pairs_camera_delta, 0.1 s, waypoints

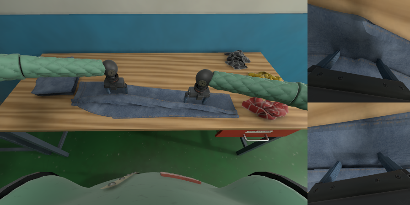R 259 -5 830, 0 57 82, 100 0 0, 109. L -240 -66 873, 0 57 82, 100 0 0, 109. Base. Head 0 54. Camera 1496, 0 -58 -82

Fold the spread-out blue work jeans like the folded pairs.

R: position x=+0 y=+7 z=-4 rotation rx=+0.0 ry=-0.1 rz=-0.1 | L: position x=-1 y=+8 z=-5 rotation rx=-0.3 ry=-0.3 rz=-0.4 | base forward=+0 left=+0 turn_left=+0.0 | head pan=+0.1 tilt=+0.0
